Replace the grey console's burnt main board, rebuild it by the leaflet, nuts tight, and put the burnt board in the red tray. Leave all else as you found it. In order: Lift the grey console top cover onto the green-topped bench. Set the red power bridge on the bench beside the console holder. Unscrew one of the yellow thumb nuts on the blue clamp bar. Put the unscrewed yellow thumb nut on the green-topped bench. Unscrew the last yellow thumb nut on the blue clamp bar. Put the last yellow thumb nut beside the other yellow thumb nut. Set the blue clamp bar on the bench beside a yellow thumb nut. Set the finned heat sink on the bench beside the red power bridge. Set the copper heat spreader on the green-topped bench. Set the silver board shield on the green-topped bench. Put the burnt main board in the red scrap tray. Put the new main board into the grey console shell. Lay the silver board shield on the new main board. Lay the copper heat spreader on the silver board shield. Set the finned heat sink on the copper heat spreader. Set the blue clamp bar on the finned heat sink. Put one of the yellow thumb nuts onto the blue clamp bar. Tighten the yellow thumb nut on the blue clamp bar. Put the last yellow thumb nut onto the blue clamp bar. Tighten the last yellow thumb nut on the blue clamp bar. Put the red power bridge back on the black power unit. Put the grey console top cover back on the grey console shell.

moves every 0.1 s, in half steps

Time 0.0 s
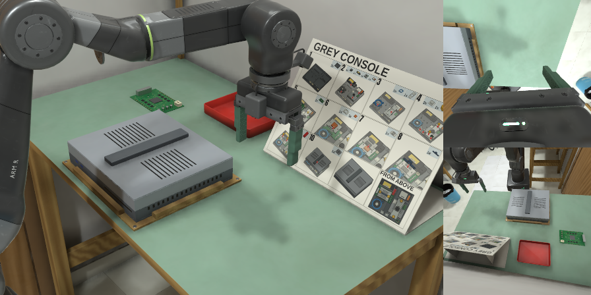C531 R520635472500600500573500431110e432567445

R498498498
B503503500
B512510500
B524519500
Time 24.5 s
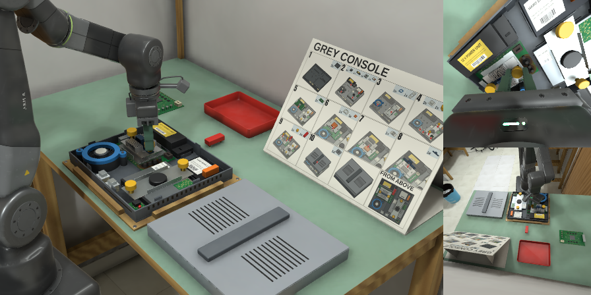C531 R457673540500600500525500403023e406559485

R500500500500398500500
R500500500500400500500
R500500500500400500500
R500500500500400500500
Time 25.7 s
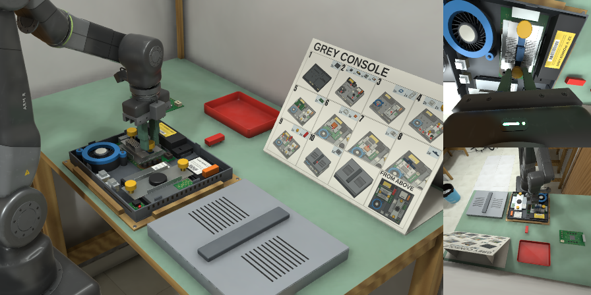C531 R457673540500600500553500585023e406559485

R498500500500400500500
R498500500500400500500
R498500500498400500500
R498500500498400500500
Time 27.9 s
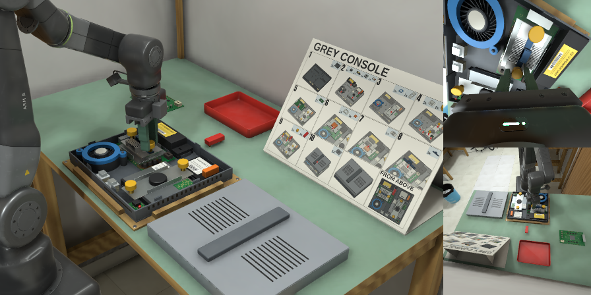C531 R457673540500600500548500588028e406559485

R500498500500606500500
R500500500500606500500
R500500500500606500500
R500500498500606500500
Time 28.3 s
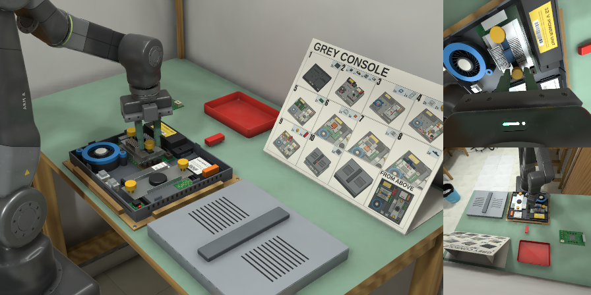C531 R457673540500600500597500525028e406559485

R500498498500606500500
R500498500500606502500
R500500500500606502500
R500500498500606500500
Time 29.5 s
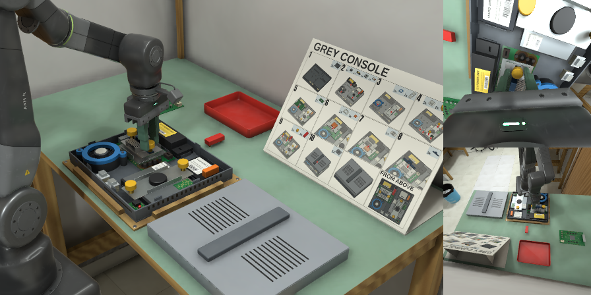C531 R457673540500600500441500419028e407559486

R500498498500606500500
R500500498500606500500
R500500500500606500500
R498500500500602500500
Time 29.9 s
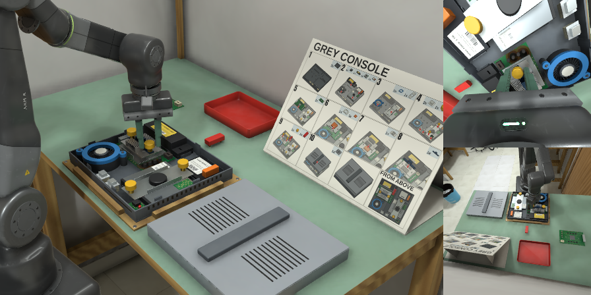C531 R457673540500600500401500487028e407559486

R498500498500582500500
R500500498500560498500
R500498500500532498500
hold
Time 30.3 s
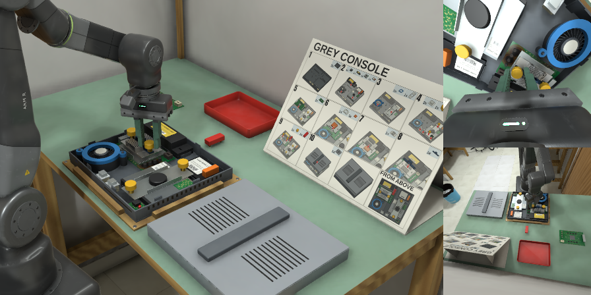C531 R457673540500600500403500524028e407559486

hold
R500500498500500500472
hold
hold
hold
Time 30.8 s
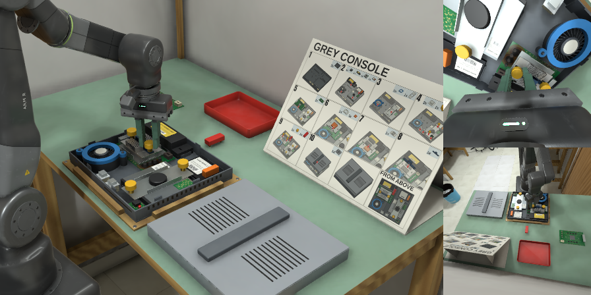C531 R457673540500600500403500525023e407559486

hold
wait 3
R500498500502478500500
R500498500502450500500
R500498500500424500500
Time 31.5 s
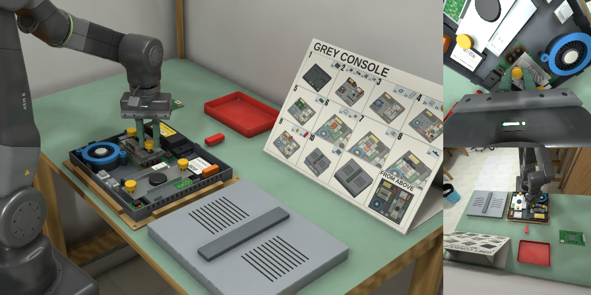C531 R457673540500600500400500498023e406559485

R500498500500404500500
R500498500500396500500
R500498500500394500500
R500498500500394500500
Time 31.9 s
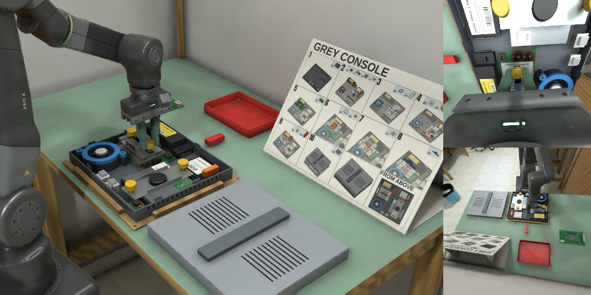C531 R457673540500600500431500427023e406559485

R500498500500394500500
R500498500500394500500
R500498500500394500500
R500498500500394500500
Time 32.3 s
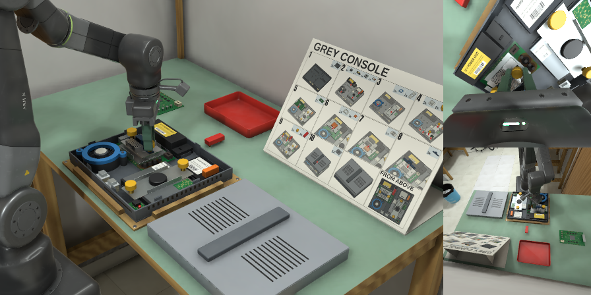C531 R457673540500600500506500400023e406559485

R500498500500394500500
R500498500500394500500
R500498500500394500500
R500498500500394500500
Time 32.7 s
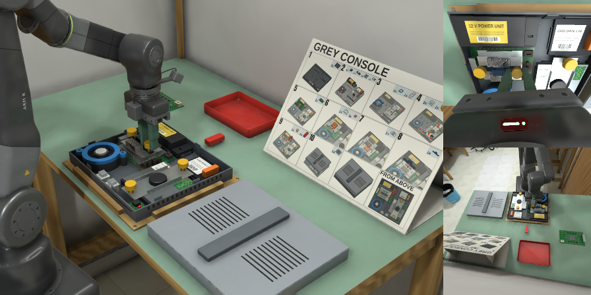C531 R457673540500600500577500436023e406559485

R500498500500394500500
R500498500500394500500
R500498500500394500500
R500498500500394500500
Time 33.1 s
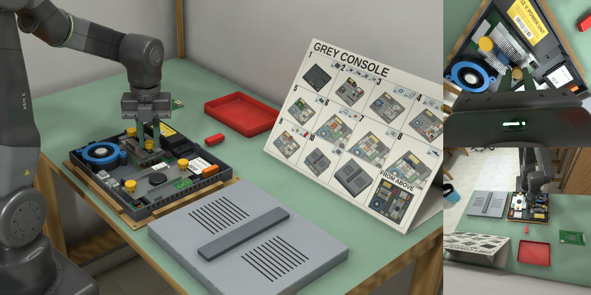C531 R457673540500600500599500512023e407559485

R500498500500394500500
R500498500500394500500
R500498500500394500500
R500498500500394500500
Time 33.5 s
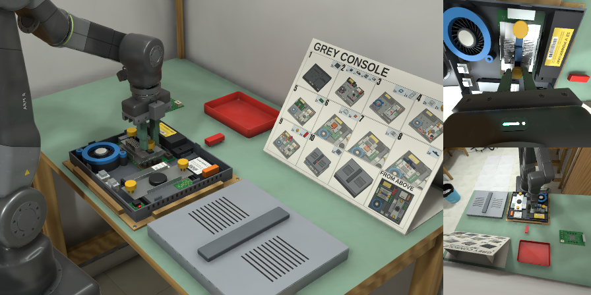C531 R457673540500600500559500581023e407559485

R500498500500394500500
R500498500500394500500
R500498500502394500500
R500498500502394500500
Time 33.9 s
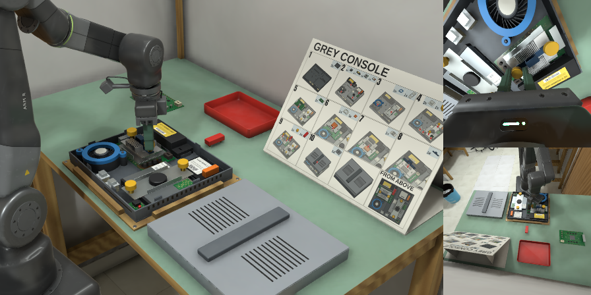C531 R457673540500600500482500598023e407559485

R500498500500396500500
R500498500502416500500
R500498500502440500510
R500498500500468500505
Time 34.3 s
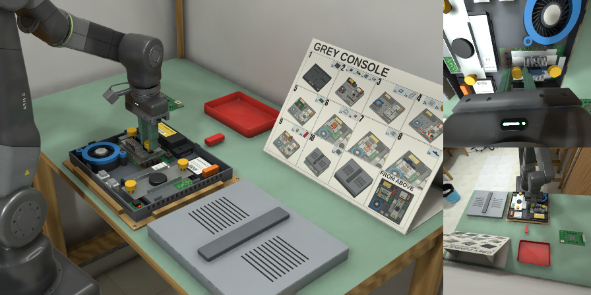C531 R457673540500600500432500573027e407559485

hold
hold
R498500498
hold
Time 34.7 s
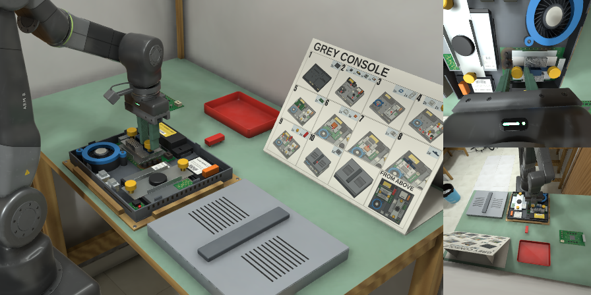C531 R457673540500600500431500572028e407559485

hold
hold
R500500500500522500500
R500500500500548500500
R500500498502576500500
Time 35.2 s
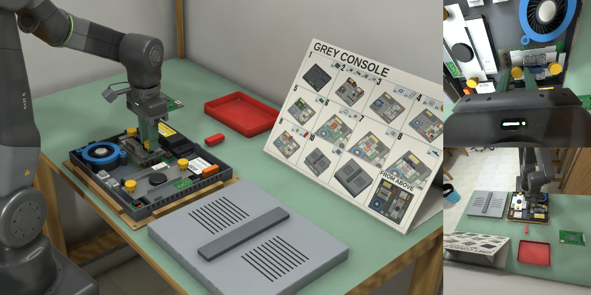C531 R457673540500600500445500583028e407559486

R500498498502596500500
R500498500500604500500
R500500500500606500500
R500500498500606500500
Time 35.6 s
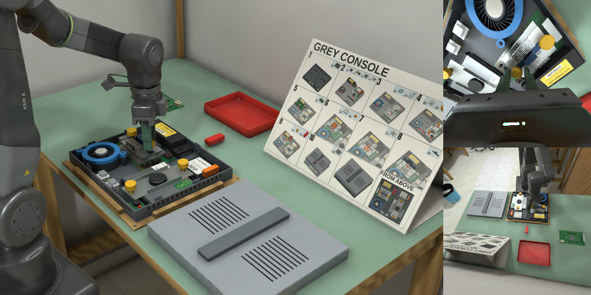C531 R457673540500600500519500598028e406559485

R500498498500606500500
R500498500500606500500
R498500500500606500500
R498500500500606500500
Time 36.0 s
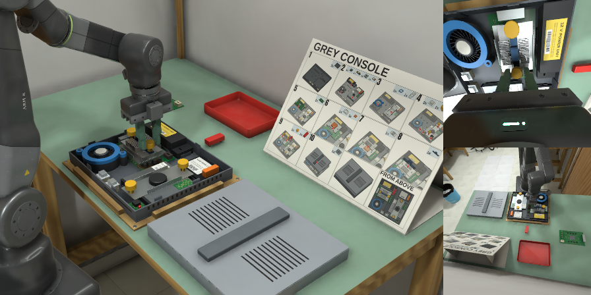C531 R457673540500600500585500553028e406559485

R500500500500606500500
R500500498500606502500
R500498498500606502500
R500498500500604500500
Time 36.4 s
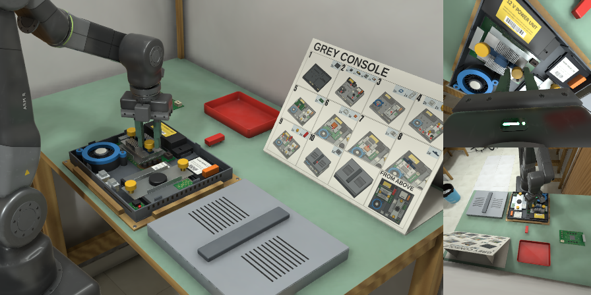C531 R457673540500600500597500475028e407559485

R500500500500604500500
R500500498500606500500
R500500498500606500500
R498498498500606500500
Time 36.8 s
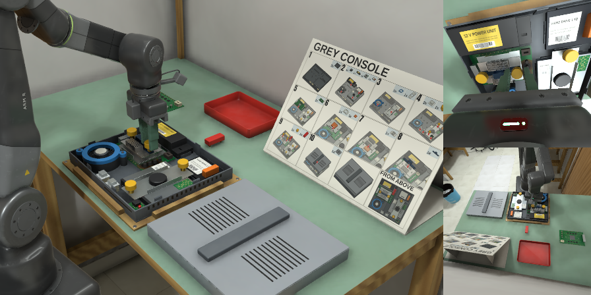C531 R457673540500600500548500412028e407559485

R498498498500606500500
R500500500500606500500
R500500500500606500500
R500500500500606500500
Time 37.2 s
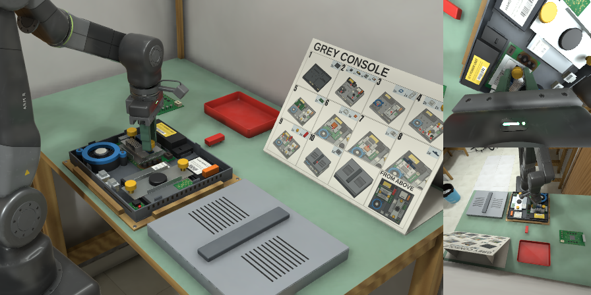C531 R457673540500600500469500405028e407559485

R500498498500606500500
R500498498500606500500
R500500498500606500500
R500500500500606500500
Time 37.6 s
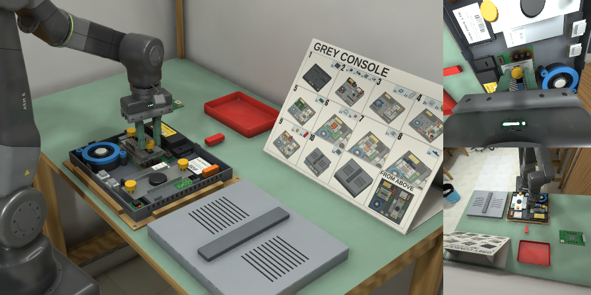C531 R457673540500600500409500458028e407559485

R500500500500602500500
R498500500500582500500
R498500498500560498500
R500498498500532498500
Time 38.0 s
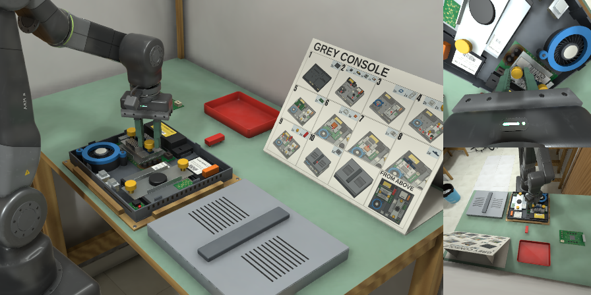C531 R457673540500600500402500520028e407559485

hold
hold
R500500500500500500472
hold
hold
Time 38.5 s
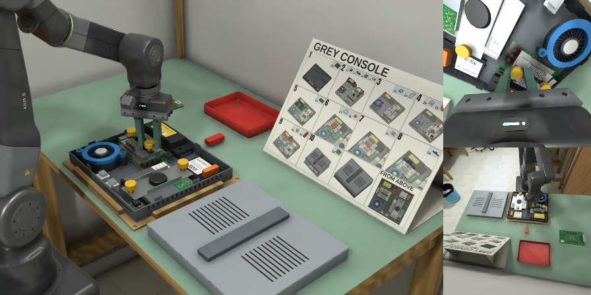C531 R457673540500600500403500524024e407559485

hold
hold
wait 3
R500498498500476500500
R500498498500450500500
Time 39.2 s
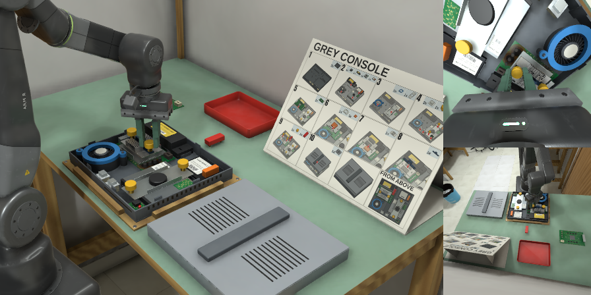C531 R457673540500600500401500511023e407559485

R500498498500426500500
R500498498500406500500
R500498498500396500500
R500498498500394500500
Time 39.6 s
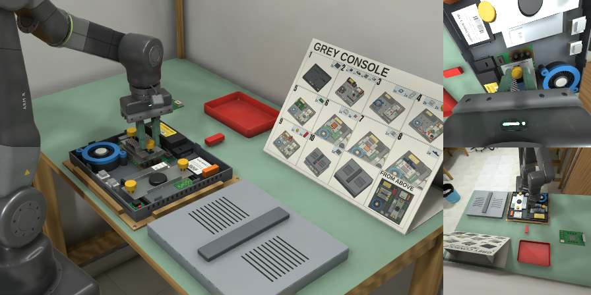C531 R457673540500600500418500443023e406559485

R500498498500394500500
R500498498500394500500
R500498498500394500500
R500498498500394500500
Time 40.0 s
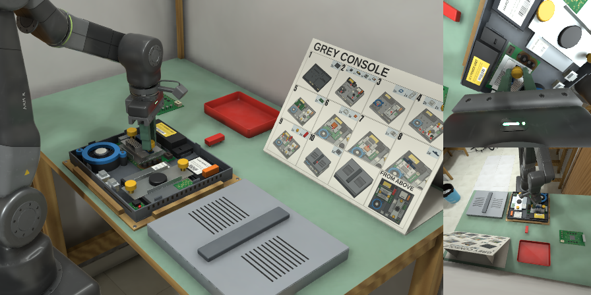C531 R457673540500600500486500401023e406559485

R500498500500394500500
R500498500500394500500
R500498500500394500500
R500498500500394500500
